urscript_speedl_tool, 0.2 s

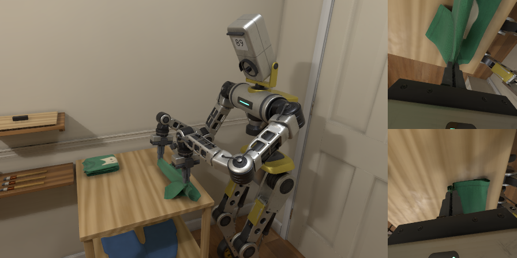R -163 639 1229, -8 99 -13, 88 13 45, 3. L -19 614 967, 3 100 -6, 89 0 46, 3. Base. Camera 1488, 1 36 93, 100 -2 0

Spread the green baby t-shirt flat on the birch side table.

speedl(in_tool([0.003, 0.027, -0.033, 0.12, -0.10, -0.12]), a=5) # right
rq_move(254) # right
speedl(in_tool([0.007, 0.073, -0.074, 0.01, -0.15, -0.11]), a=5) # left
rq_move(253) # left
set_base([0.000, 0.000, 0.00])
